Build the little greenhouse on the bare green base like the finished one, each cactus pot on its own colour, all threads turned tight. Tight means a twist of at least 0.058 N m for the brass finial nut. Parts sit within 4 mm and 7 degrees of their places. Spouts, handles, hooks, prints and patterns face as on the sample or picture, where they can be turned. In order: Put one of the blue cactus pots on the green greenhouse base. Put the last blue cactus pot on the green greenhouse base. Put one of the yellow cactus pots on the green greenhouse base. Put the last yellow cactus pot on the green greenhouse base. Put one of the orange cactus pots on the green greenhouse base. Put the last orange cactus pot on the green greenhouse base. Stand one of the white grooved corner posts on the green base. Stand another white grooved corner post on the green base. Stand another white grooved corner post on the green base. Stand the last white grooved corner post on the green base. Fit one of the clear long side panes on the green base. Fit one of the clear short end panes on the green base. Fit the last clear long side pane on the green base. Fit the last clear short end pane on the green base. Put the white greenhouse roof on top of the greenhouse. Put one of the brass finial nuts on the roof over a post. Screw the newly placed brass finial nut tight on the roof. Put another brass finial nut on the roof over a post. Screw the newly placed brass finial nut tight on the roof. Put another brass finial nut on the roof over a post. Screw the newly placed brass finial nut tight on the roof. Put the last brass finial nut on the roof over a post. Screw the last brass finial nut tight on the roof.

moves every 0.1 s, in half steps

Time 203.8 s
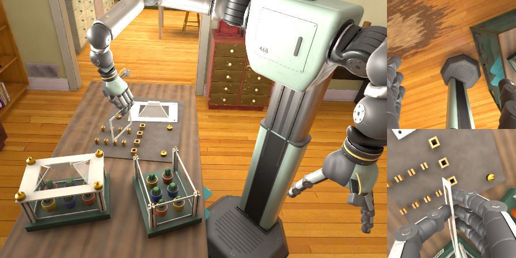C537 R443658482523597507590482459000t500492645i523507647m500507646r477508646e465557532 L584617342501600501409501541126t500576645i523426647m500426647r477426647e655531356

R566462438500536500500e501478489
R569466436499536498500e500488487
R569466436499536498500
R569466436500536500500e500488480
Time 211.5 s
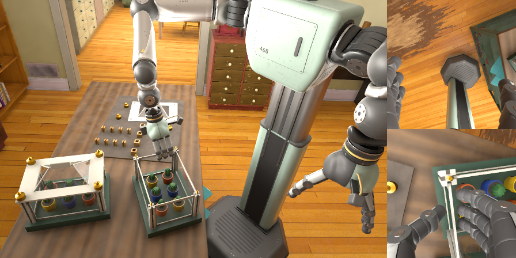C537 R487674438521597488531481407014t500483645i523515646m500515646r477514646e464570512 L584617341501600501409501541126t500576645i523426647m500426647r477426647e655531356

R500442513501502502500
R496432531502504503500
R490444559501504504500
R485470588502506503500t500498500i500502500m500502500r500503500e502476583
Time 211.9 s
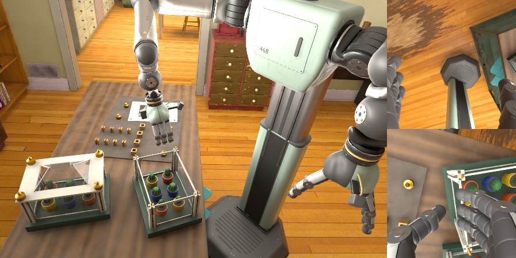C537 R486663447518598488529483406014t500483645i523515646m500515646r477514646e464563521 L585617341501600501409501541126t500576645i523426647m500426647r477426647e655531356

R481488602502508503500t500494500i500505500m500506500r500506500
R480498604504508505500t500491500i500509500m500509500r500509500
R480506604504506505500
R481508602504506505500
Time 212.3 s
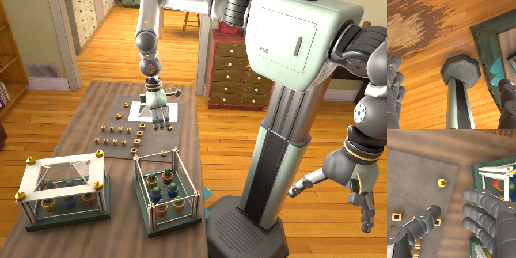C537 R481663469514598489524486404030t500476645i523523646m500523646r477523646e467563543 L584617342501600501409501541126t500576645i523426647m500426647r477426647e655531356

R482512600504506505500
R482514600505508506500
R481518602505508506500
R481518599504506505500
